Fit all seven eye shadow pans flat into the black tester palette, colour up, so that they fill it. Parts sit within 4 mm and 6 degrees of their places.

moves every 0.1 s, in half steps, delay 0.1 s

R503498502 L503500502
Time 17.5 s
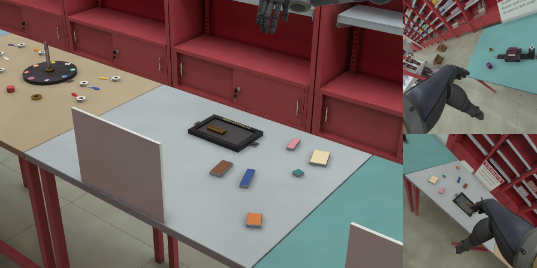C529 R557652693500600500451500413096t515488623i521606624m504606625r487607622l472604602e586653770 L708652564498600497489502599096t515512623i521394624m504394625r487393622l472396602e674647642

B503500500
B511500500
L501500498 B521500500
B531500500
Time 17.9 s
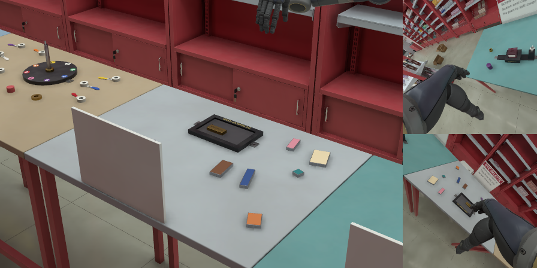C529 R557651692500600500451500413096t515488623i521606624m504606625r487607622l472604602e585653769 L707652562498600497489503599096t515512623i521394624m504394625r487393622l472396602e673647640

B540501500
B547501500
B551501501
R503498499 B554500501
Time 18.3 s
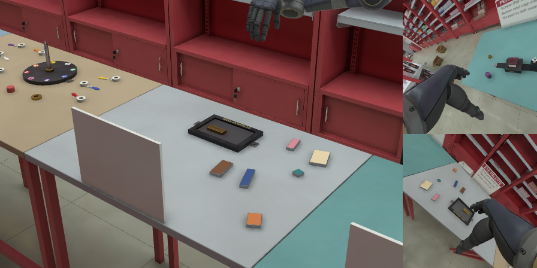C529 R547652674500600500451500413096t515488623i521606624m504606625r487607622l472604602e577653754 L698652545498600497489502599096t515512623i521394624m504394625r487393622l472396602e665647625

B554500500
L503498502 B553500500
B549501500
B543501500
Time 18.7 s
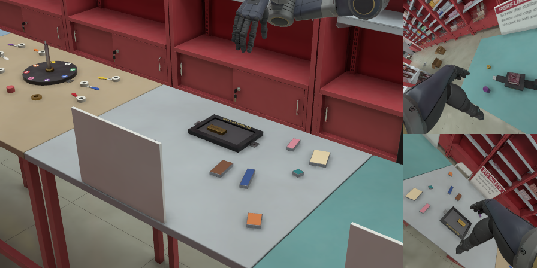C529 R536652653500600500451500413096t515488623i521606624m504606625r487607622l472604602e566652733 L686652525498600498488502599096t515512623i521394624m504394625r487393622l472396602e654647605

B535500500
B527500500
B517500500
hold
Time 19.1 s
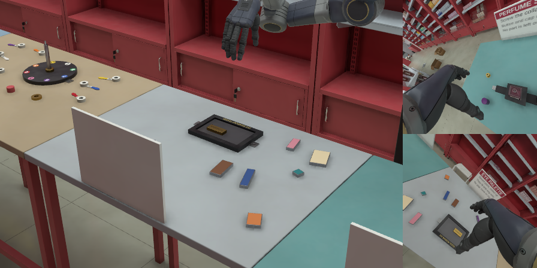C529 R529652641500600500451500413096t515488623i521606624m504606625r487607622l472604602e558653719 L680653512498600498488502599096t515512623i521394624m504394625r487393622l472396602e646647591

hold
hold
hold
hold
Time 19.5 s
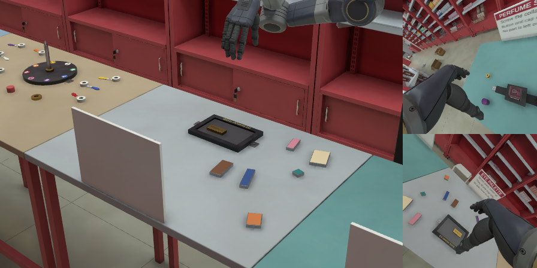C529 R529651641500600500451500413096t515488623i521606624m504606625r487607622l472604602e557653718 L680652512498600497488503599096t515512623i521394624m504394625r487393622l472396602e645647589

hold
hold
hold
hold
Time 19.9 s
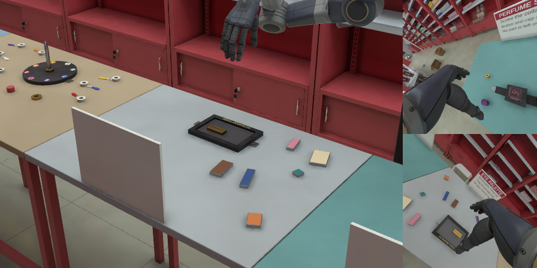C529 R529652640500600500451500413096t515488623i521606624m504606625r487607622l472604602e557652718 L679653511498600498488502599096t515512623i521394624m504394625r487393622l472396602e646647589

Rm500499500
Ri498500500m500485500r500492501l500499501
Ri496500500m500453485r500462496l502480507
Ri495500500m501445465r502438471l505448498
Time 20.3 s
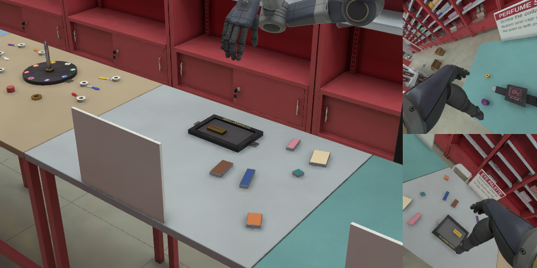C529 R529652640500600500451500413096t515488623i520606624m504595625r487600622l472603603e557652718 L680652512498600497488502599096t515512623i521394624m504394625r487393622l472396602e645647589

Rm502460454r502448450l507438471
Ri498500500m502484465r503476452l505461452
Rl502488464
Rl500501484
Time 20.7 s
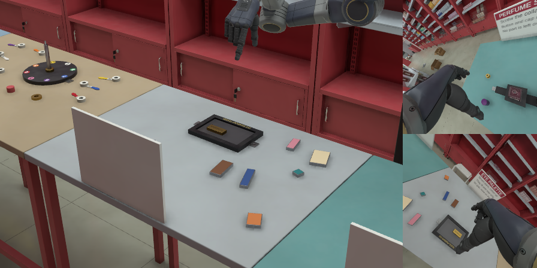C529 R529651641500600500451500413072t515488623i516605624m506544577r490540571l479538569e557652718 L680652512498600497488502599096t515512623i521394624m504394625r487393622l472396602e645647589

Rr500500498
R503504495500504500500t500508501i500492501r500500499l500500497
R502512485499510497500t500512501i500489501
R501526468496520495500t500513501i500488501
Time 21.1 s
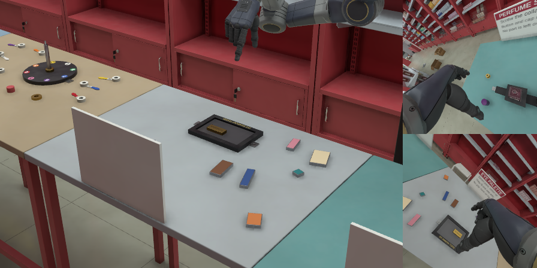C529 R529652640501600500449500414064t515493624i515600625m506544574r490540566l478539560e557653718 L680652512498600497488502599096t515512623i521394624m504394625r487393622l472396602e645647589

R500542449493534491500t500510497i500487491
R502556434492544490500t500511491i500486486
R501566424489552491500t501513483i501488484
R501570419486556492500i501490491e488534449
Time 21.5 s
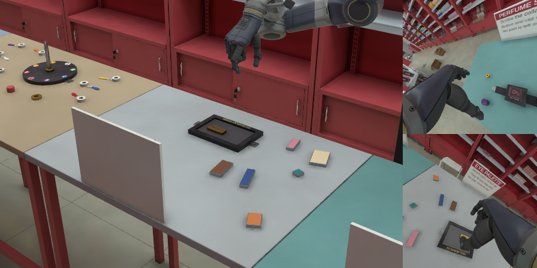C529 R529663627507600494428501431038t516509619i516581614m506544574r490540566l478539560e555657712 L680652512498600497488502599096t515512623i521394624m504394625r487393622l472396602e645647589

R501570419485556491500t500511491i501490496e490532443
R501570419484556493500t501510497i501494499e491536432
R502570418484558495500t501509499i501495500e494540424
R502572418483558497500t500501499i501495499m500500499r500500499l501501499e498540417
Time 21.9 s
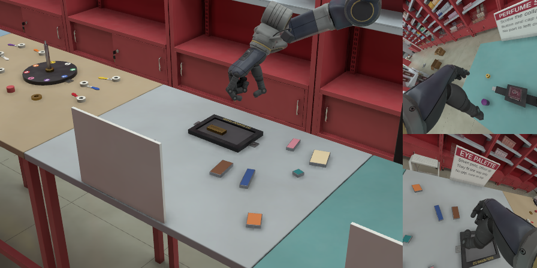C529 R528679609508598480406501466019t517522607i517570608m506544574r490540566l478539560e553665700 L680652512498600497488502599096t515512623i521394624m504394625r487393622l472396602e645647589

R502572418482558499500t499497500i500498500m500499500r499500500l501500500e504538414
R503572420484556500500t500499500m500499500r499500500e511536411
R504574423483554501500t500501500i500499500m500500501r500500501e516534410
R503578432485548502500t501508498i501493497m500500498r500500498l500501498e522532420
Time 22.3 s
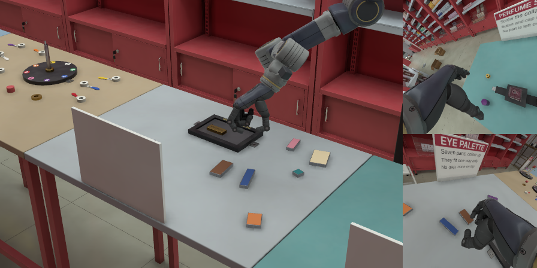C529 R528693592500595468400501503018t516522607i517567608m506543574r490540566l479539560e554673682 L680652511498600497488502599096t515512623i521394624m504394625r487393622l472396602e645647589

R505580449489536503500t501503500i500501500m500501500r501500500l500501500e524528440
R504568470493522503500t500501500
R502548489496512502500t500499501m500500501r500500501l500500501
R501526498
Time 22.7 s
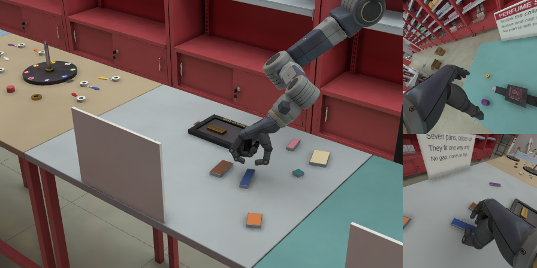C529 R528711580488592462405500531014t517526606i517567607m506544574r491540566l479540559e559679669 L680652511498600498488502599096t515512623i521394624m504394625r487393622l472396602e645647589

hold
R502500501 L502500501
hold
hold
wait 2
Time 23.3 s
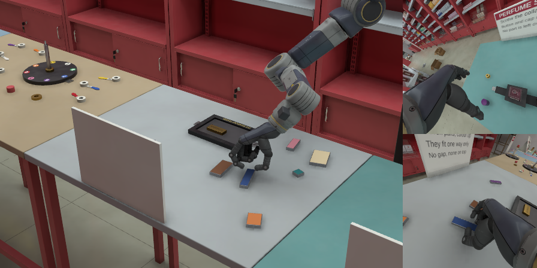C529 R528713580487592462405500532014t517526606i517568608m506543574r490540566l478539560e560681668 L680652512498600498488502599096t515512623i521394624m504394625r487393622l472396602e645647589

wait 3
R503496502
hold
hold
R502498501
hold
R502496501
R504488509
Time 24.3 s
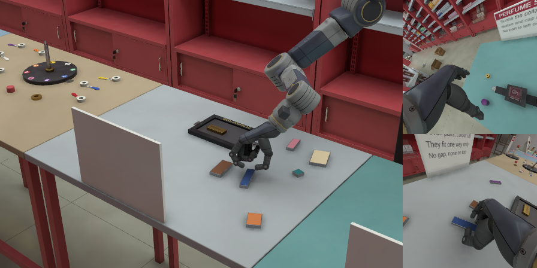C529 R528713580487592462405500532014t517526606i517568608m506543574r490540566l478539560e560681668 L680652511498600498488502599096t515512623i521394624m504394625r487393622l472396602e645647589

R508478521
R517474542
R522474557e503508546
R519482553e503506541
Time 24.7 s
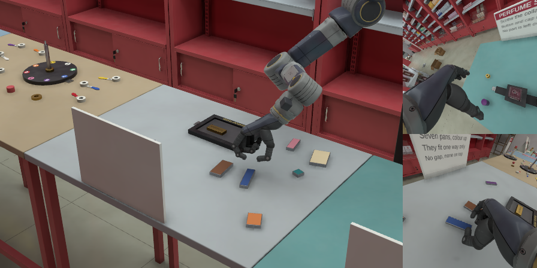C529 R530709586487591462405500532014t517526606i517568608m506543574r490540566l478539560e560682672 L680653511498600498488502599096t515512623i521394624m504394625r487393622l472396602e645647589

R514490539e504506528
R508496518
hold
hold
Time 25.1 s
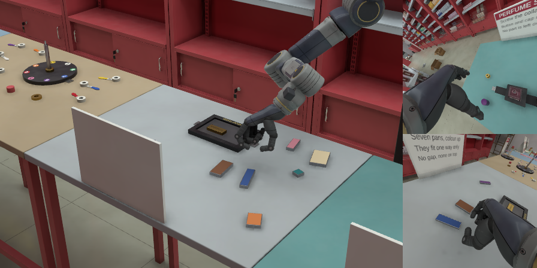C529 R533707593487591462405500532014t517526606i517568608m506543574r490540566l478539560e561683679 L680652512498600498488502599096t515512623i521394624m504394625r487393622l472396602e645647589

R502498501
hold
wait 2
R499506490
R496516479
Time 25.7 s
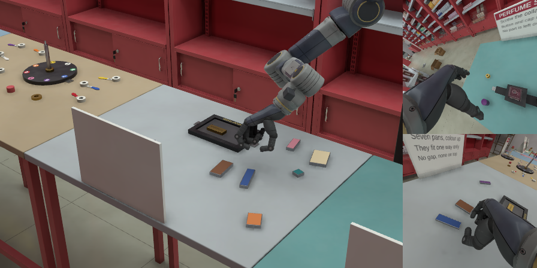C529 R533707593487592462405500532014t517526606i517568608m506543574r490540566l478539560e561683679 L680652512498600497488502599096t515512623i521394624m504394625r487393622l472396602e645647589

R489530463
R485542451
R484548453e499496462
R487544462e500496469
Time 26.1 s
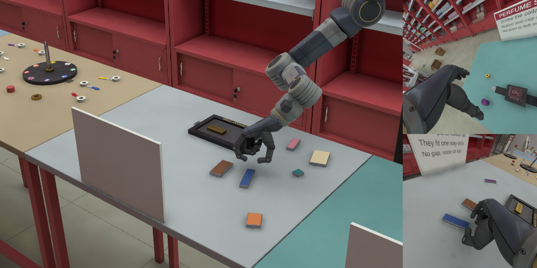C529 R531712587488592462405500532014t517526606i517568608m506543574r490540566l478539560e562683673 L680652512498600497488502599096t515512623i521394624m504394625r487393622l472396602e645647589

R494532478e504500481
R498522492e505504491
hold
R502510501
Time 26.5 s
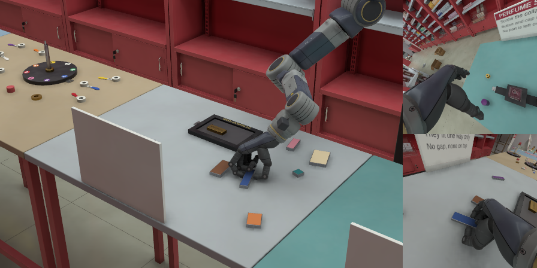C529 R528721580487591462405500532014t517527606i517568607m506543574r490540566l478539560e562683669 L680652512498600497488502599096t515512623i521394624m504394625r487393622l472396602e645647589

hold
Rt499499501
hold
hold
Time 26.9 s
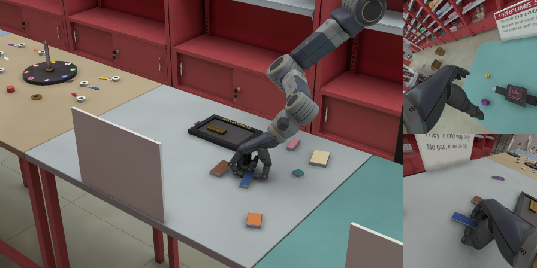C529 R528721580487591462405500532014t518527606i517568607m506543574r490540566l478539560e562683669 L680652512498600497488502599096t515512623i521394624m504394625r487393622l472396602e645647589

Rm499501501
hold
Ri499500501m500501502
hold
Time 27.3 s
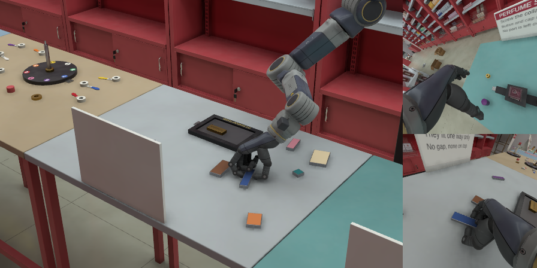C529 R528721580487591462405500532014t518526606i517568607m506544574r490540566l478539560e562683669 L680652512498600497488502599096t515512623i521394624m504394625r487393622l472396602e645647589

R502508501t498499502m500500502
R503498502
R503490502
R503492499t499498501
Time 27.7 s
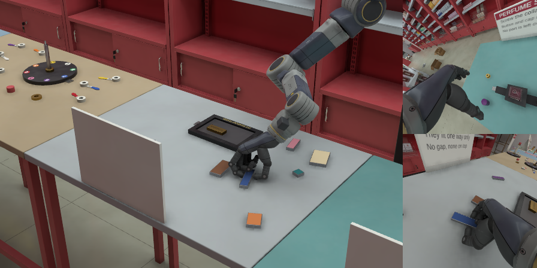C529 R528720580487592462405500532014t517526607i517568608m506544575r490540566l478539560e562683669 L680653511498600498488502599096t515512623i521394624m504394625r487393622l472396602e645647589

R502500501t500499500m500500499
R502510501t501500499i500500499
R502514501t501501499
R502514501
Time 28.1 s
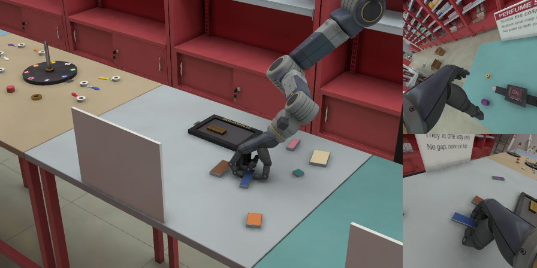C529 R528720579487591462405500532016t517525607i517568608m506544575r490540566l478539560e562683669 L680652512498600497488502599096t515512623i521394624m504394625r487393622l472396602e645647589

hold
hold
hold
hold
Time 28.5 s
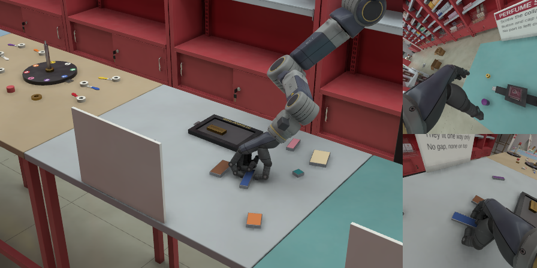C529 R528721579487591462405500531015t517526606i517568607m506544574r490540566l478539560e562683669 L680652512498600497488502599096t515512623i521394624m504394625r487393622l472396602e645647589

Rt500501501
Ri500500501
Rm501500501
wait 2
Rt499501501m500500501r500500501
hold
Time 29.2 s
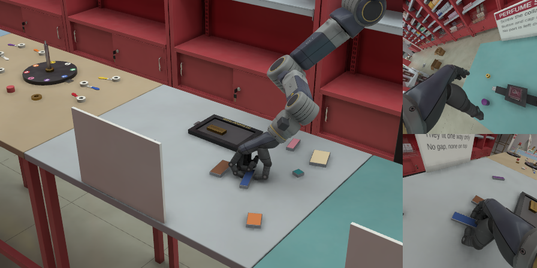C529 R528721579487591462405500532015t518526606i517567608m507544574r490540566l478539560e562683669 L680652512498600497488502599096t515512623i521394624m504394625r487393622l472396602e645647589

hold
Rt499501501
R502506501m499500501
R502496501
R502494501
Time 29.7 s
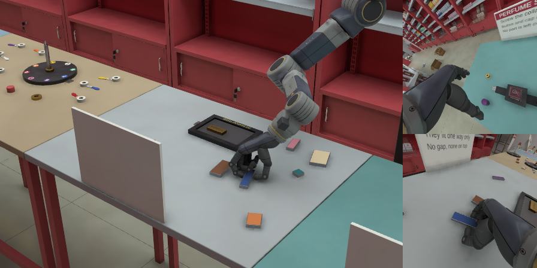C529 R528720579487591462405500532014t518526607i517568608m506543574r490540567l478539560e562683668 L680652512498600497488502599096t515512623i521394624m504394625r487393622l472396602e645647589

R502498501
R502506501t500499499m500500499r500500499
R502514504i500500499
R503516502e500498500
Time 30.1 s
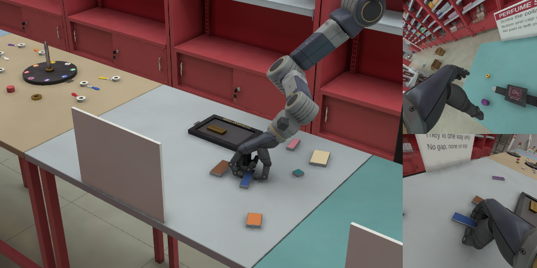C529 R528720579487591462405500532014t517527607i517568608m506543575r490540566l478539560e562683668 L680652511498600497488502599096t515512623i521394624m504394625r487393622l472396602e645647589

R502516501
hold
Rr500500501
Rt499500501m501500502
Ri500501501
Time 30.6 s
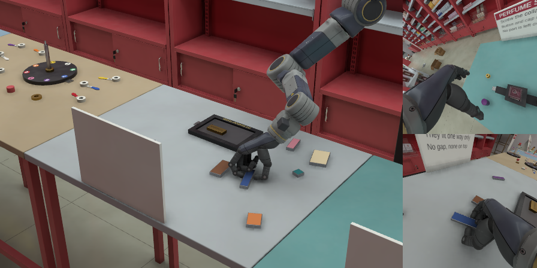C529 R528721579487591462405500532014t518526606i517568607m507543574r490540566l478539560e562683669 L680652512498600497488502599096t515512623i521394624m504394625r487393622l472396602e645647589

Rt499499502
Ri499500501
Rt498499502
hold
Ri499501501m499501502
hold
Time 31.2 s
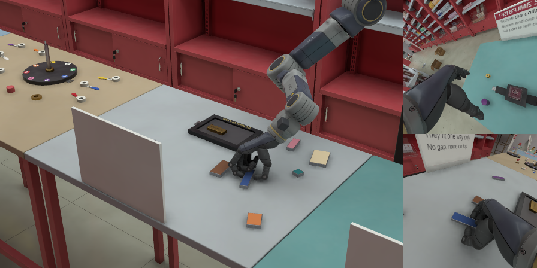C529 R528721579487591462405500532014t518526606i517567608m507543574r490540566l478539560e562683669 L680652512498600497488502599096t515512623i521394624m504394625r487393622l472396602e645647589

R503510502
R502498501
R502496501
R502500501m501500500
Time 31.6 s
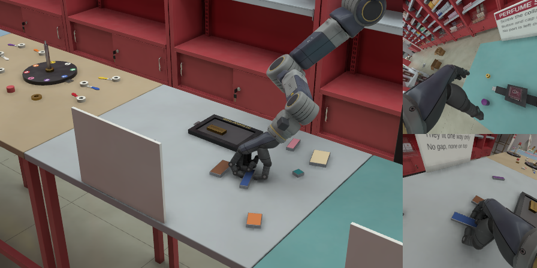C529 R528720579487592462405500532014t517527607i517568608m506544575r490540566l478539560e562683668 L680653511498600498488502599096t515512623i521394624m504394625r487393622l472396602e645647589

R503508502m500500499
R503516502i500499500
R502520501
R502520501t499498501i500499500
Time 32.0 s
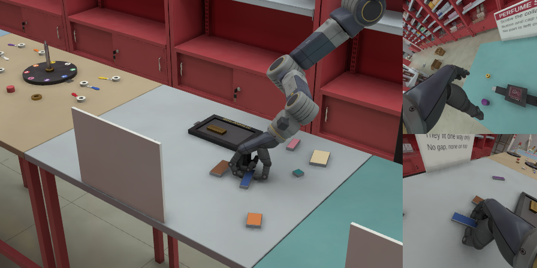C529 R528720579487591461405500532015t517526606i517568608m506544575r490540566l478539560e562683669 L680652512498600497488502599096t515512623i521394624m504394625r487393622l472396602e645647589

hold
Rm500499500
Rt499499502
hold
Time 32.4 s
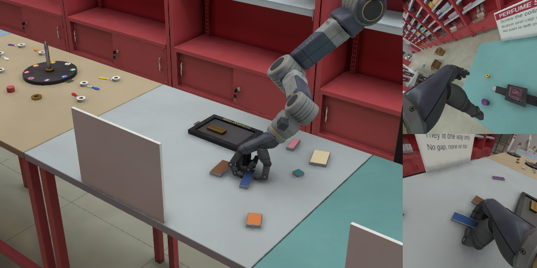C529 R528721579487591461405500532015t517526606i517567608m506544574r490540566l478539560e562683669 L680652512498600497488502599096t515512623i521394624m504394625r487393622l472396602e645647589

hold
Ri500501500
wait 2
R503506499
R502498501t498499502m501501501
R495500501500496500500t498499502
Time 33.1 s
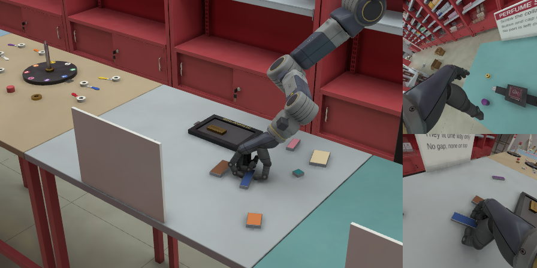C529 R528721579488592462405500532014t517526606i517568607m506543574r490540566l478539560e562683668 L680652512498600497488502599096t515512623i521394624m504394625r487393622l472396602e645647589

R488506505499492502500
R491514507m499500500
R494524506
R495524504503500499500t499501501
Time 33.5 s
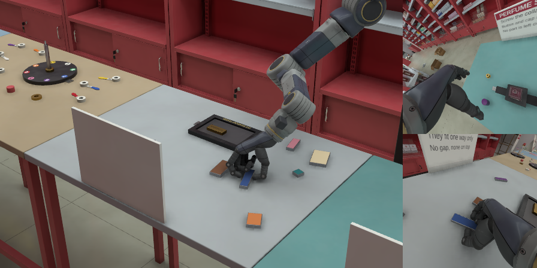C529 R526720579489591460404500528016t518525607i517568607m506544575r490540566l478539560e562683670 L680652512498600497488502599096t515512623i521394624m504394625r487393622l472396602e645647589

Rt498502501
hold
Rt498502500
R498522503t499504499i500498499m500500499r500500499l500500499
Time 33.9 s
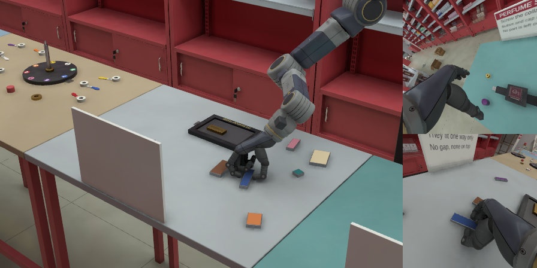C529 R526721579489591461404501527016t518524606i517568607m506544574r490540566l478539560e562683670 L680652512498600497488502599096t515512623i521394624m504394625r487393622l472396602e646647589

Rt499506499i500495499m500500497r500500497l501500497
Rt499506499
Rm500500497r500500497l501501497
Rm500500497r500500497
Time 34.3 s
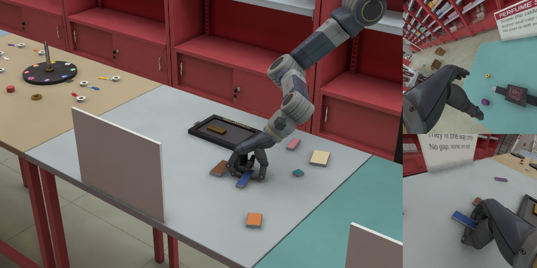C529 R526721580489591461404500528012t519527605i518564606m506544571r490540563l479540557e562683670 L680653511498600498488502599096t515512623i521394624m504394625r487393622l472396602e645647589

Rt498500501i499501501m500500497r500500497l500500498
R502516501t498498502i499503502r500501498e498498499
R502508501m500500501r500501501l500500501e497496498
R501496503501502498500m500500503r500500503l500500502e496496495
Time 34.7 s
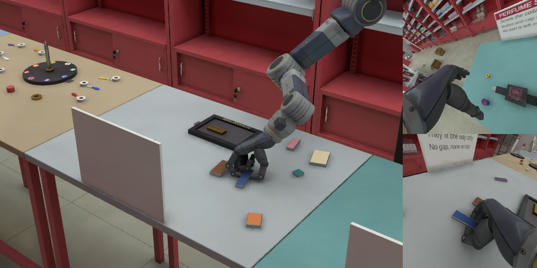C529 R526721580489591461404500528011t519528604i518564605m506544568r490541560l479540555e562683670 L680652512498600497488502599096t515512623i521394624m504394625r487393622l472396602e645647589

R499488502500512500500m500500504r500500504l500499503e498494485
R496484502500522500500e497492473
R498496503500522500500i500501500m500500504r500500502l500499502
R500516504500516500500r500500502l500500502
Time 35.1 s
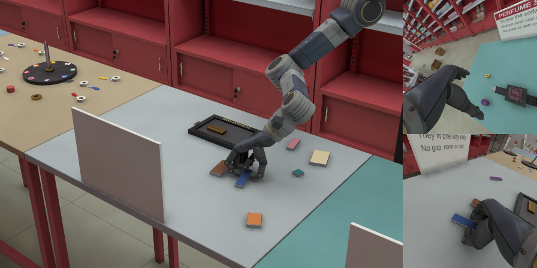C529 R525719580485592463407501538014t517526606i517567607m506544572r490541564l479539558e561682667 L679652511498600498488502599096t515512623i521394624m504394625r487393622l472396602e645647589

R501524503501508503500m500500502
R501522503502504501500
R501524503i500500501
hold
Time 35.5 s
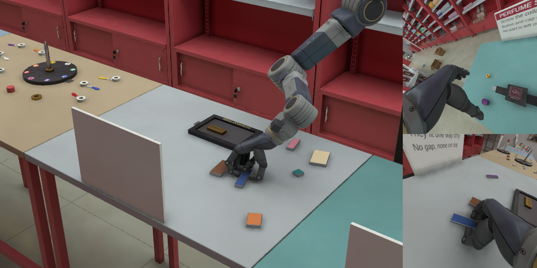C529 R525721580482591463410499543014t518527605i517568607m506543573r490540566l478539559e562682665 L680652512498600497488502599096t515512623i521394624m504394625r487393622l472396602e645647589

hold
Rt498499502i499501501r499500501
hold
Rm500500502
hold
Ri499501502
Rt497498503r500499500
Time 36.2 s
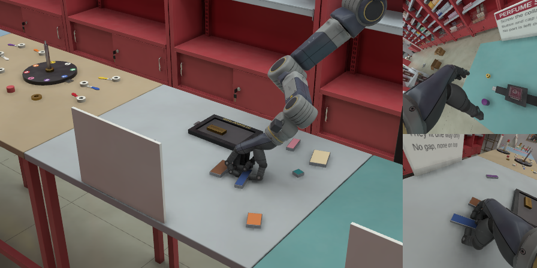C529 R524721580482591464410499543014t518527605i517567607m506543574r490540566l478539560e562682665 L680652512498600497488502599096t515512623i521394624m504394625r487393622l472396602e645647589

Ri499502502m501501502
R502522501
R502512501m500501502
R502502501501498498500r501500500
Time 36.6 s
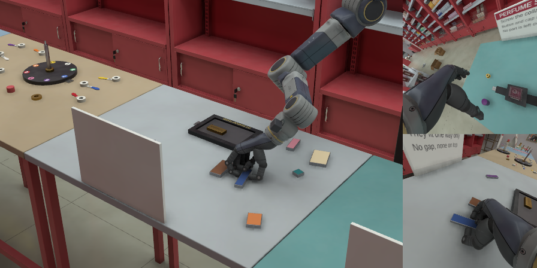C529 R524721580482591464410499543014t518527606i517567607m507544574r490540566l478539560e562682665 L680652512498600497488502599096t515512623i521394624m504394625r487393622l472396602e645647589

R503504499500494500500
R505510499500490500500r500501500
R509520501m500500499
R506528501t498497501
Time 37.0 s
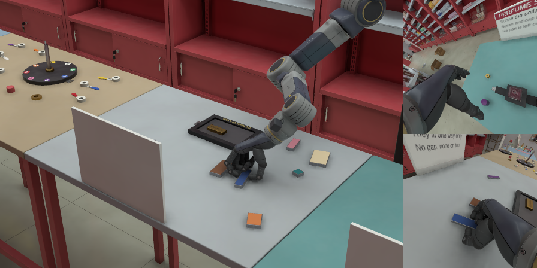C529 R524720580483592463409500541014t516527607i517568608m506544576r491540566l478539560e562682666 L680653511498600498488502599096t515512623i521394624m504394625r487393622l472396602e645647589

R506530501501498498500m500499499
Rm500499499
Rt498496502
Ri500500501
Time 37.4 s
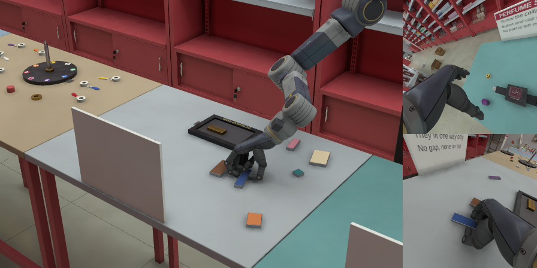C529 R524721580483591462408499539014t517527606i517569608m506543574r490540566l478539560e562683666 L680652512498600497488502599096t515512623i521394624m504394625r487393622l472396602e645647589

Rt497496503
hold
hold
R507516500i499500501m499500501r500499501e498496499
R507508500
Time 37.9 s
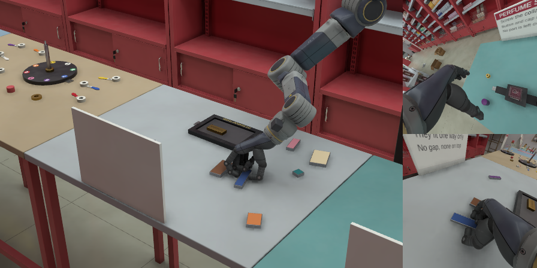C529 R524721580484591462408500539014t518527606i517569607m506543573r490540566l478539560e562683666 L680652512498600497488502599096t515512623i521394624m504394625r487393622l472396602e645647589

Ri499499501
R505514499t497495503m500501500r500500499
R505524499
R507530500
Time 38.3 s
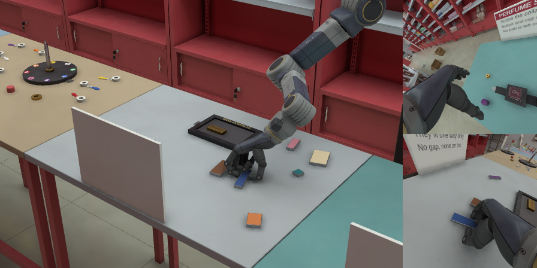C529 R524720580484591462408500539014t517527606i517568608m506543574r490540566l478539560e561682666 L680652512498600497488502599096t515512623i521394624m504394625r487393622l472396602e645647589

R507532500
Rt497494503
Rm501500501r500501500
hold
